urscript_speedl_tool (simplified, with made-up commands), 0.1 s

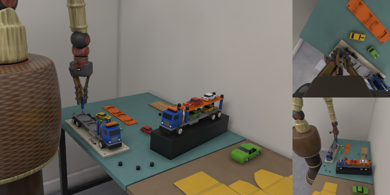R -275 468 1277, 1 100 0, 98 0 -21, 11. Base. Camera 573, 1 33 94, 100 -4 0

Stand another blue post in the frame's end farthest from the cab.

speedl(in_tool([0.001, -0.005, 0.012, 0.00, 0.00, 0.00]), a=5)
rq_move(254)
set_base([0.000, 0.000, 0.00])
